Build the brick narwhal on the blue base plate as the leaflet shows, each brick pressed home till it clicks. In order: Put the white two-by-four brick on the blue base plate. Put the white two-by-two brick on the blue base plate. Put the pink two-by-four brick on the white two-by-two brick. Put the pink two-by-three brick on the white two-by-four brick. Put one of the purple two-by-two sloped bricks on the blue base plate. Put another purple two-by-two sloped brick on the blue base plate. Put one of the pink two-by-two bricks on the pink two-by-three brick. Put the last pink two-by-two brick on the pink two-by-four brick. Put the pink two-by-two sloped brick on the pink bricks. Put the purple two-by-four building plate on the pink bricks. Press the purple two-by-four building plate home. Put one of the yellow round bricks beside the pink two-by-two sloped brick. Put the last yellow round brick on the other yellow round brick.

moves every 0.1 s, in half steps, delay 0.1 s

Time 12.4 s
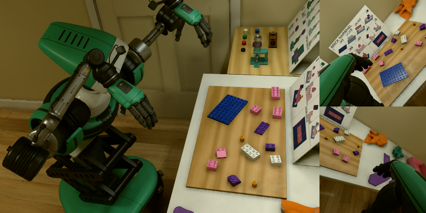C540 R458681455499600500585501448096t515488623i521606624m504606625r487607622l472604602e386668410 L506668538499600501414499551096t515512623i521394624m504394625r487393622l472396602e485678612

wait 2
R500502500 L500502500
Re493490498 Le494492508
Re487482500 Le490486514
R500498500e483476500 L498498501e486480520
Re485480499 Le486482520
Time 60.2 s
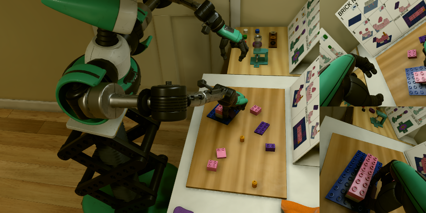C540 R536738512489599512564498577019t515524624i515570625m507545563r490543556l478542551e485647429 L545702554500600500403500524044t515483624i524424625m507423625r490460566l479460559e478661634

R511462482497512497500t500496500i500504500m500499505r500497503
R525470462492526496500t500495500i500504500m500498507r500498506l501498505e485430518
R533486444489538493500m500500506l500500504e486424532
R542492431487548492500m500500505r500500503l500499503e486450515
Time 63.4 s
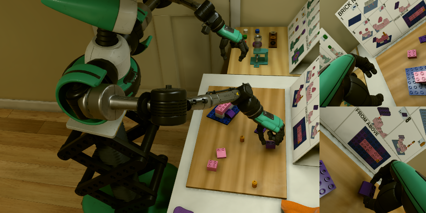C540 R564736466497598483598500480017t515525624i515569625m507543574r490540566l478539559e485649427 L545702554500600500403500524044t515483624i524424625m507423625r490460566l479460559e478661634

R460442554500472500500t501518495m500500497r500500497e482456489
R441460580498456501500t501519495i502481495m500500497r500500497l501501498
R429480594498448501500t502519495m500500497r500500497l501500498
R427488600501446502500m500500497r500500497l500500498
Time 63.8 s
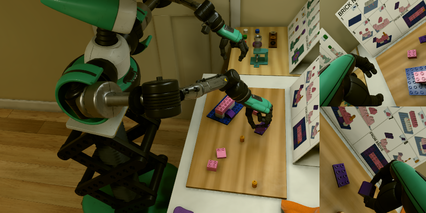C540 R557724476500598482600499500014t515527624i515567625m507543570r490540562l479540556e482641425 L545702554500600500403500524044t515483624i524424625m507423625r490460566l479460559e477660634

R427492600501446502500m500500497r500500497l500500498e500486506
R425496600500444500500e501482516
R425498600500444500500m500500497r500501498l500501498
R425502600501444502500
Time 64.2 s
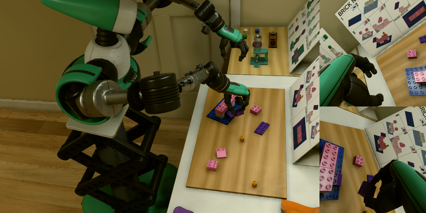C540 R540722500508598484590500543014t515527624i515567625m507543566r490540559l479540553e481637427 L545702554500600500403500524044t515483624i524424625m507423625r490460566l479460559e477661634

R428500599501446502500
R427506595500448500500m500501498r500501498l500501499e517500536
R445522572500460500500e518518528
R471544540501478502500e521550512
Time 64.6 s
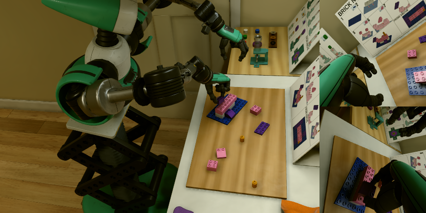C540 R527723518513598487571500571014t515527624i515567625m507544564r490541557l478541552e484637433 L545702554500600500403500524044t515483624i524424625m507423625r490460566l479460559e478661634

R492556513503492501500m500501500r499502499e518562498
R500552500e512558492
R501532497e506540494
R502510499
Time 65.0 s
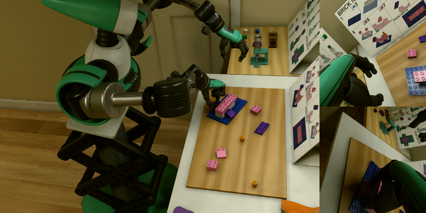C540 R523734523514598489563500578015t515527624i515568625m507545563r490543556l478542551e488648434 L545702554500600500403500524044t515483624i524424625m507423625r490460566l479460559e478661634

hold
hold
R500502500
R504504494503500503500
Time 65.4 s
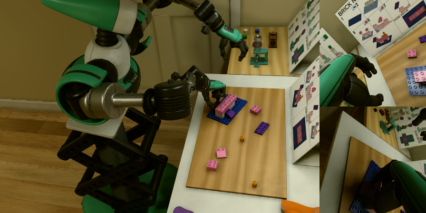C540 R523734523514598489563500578015t515527624i515568625m507545563r490543556l478542551e488650434 L545702554500600500403500524044t515483624i524424625m507423625r490460566l479460559e477661634

R507508491506498504500
R508508493
R505508496
R502506499
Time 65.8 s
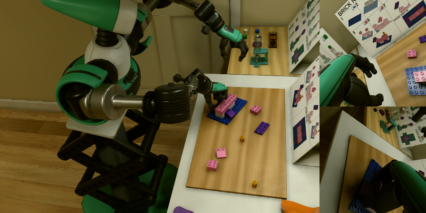C540 R524736522512599491562499578015t515527624i515568625m507545563r490543556l478542551e488651432 L545702554500600500403500524044t515483624i524424625m507423625r490460566l479460559e478661634

R500506500
Rt501518494
hold
hold
R500510500t501521493i504478492
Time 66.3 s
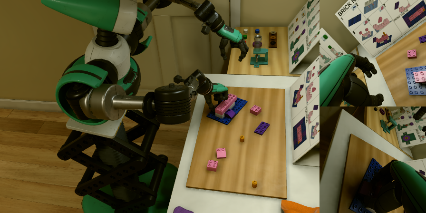C540 R524737522512599491562499578015t515527624i515568625m507545563r490543556l478542551e488652432 L545702554500600500403500524044t515483624i524424625m507423625r490460566l479460559e478661634

R500518500t501522493
R499522498t502523493
R499524498
hold
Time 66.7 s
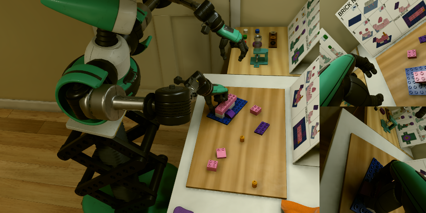C540 R524738522513599492562499578015t514526624i515567625m507545563r490543556l478542551e488653432 L545701554500600500403500524044t515483624i524424625m507423625r490460566l479460559e478661634

R499520498
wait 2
R499510498t502512497i502489497
R499502498t501500500i500499500
R499500498t500499500i500501500
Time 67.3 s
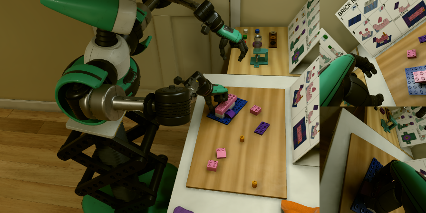C540 R524739522513599491562499578015t514526624i515567624m507545563r490543556l478542551e488654432 L545702554500600500403500524044t515483624i524424625m507423625r490460566l479460559e478661634

Rt500498500i500501500
R499494498t499498500i500501500
R500482500t500497500i500502500
R500460500t500495500i500505500m500499504r500498504l501498502e494466500
